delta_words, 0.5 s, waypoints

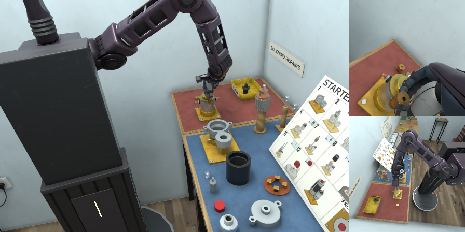R 85 530 907, 0 100 1, -20 -1 98, 16, tips 13 24 104, 21 54 105, 5 53 105, -8 35 47, -18 35 43. Base. Camera 645, -6 56 83, 99 11 0

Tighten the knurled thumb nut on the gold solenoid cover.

R left 1 near 1 cw 5 close 15t504524491i498489496m500489495r500500500l500500500 B500500500
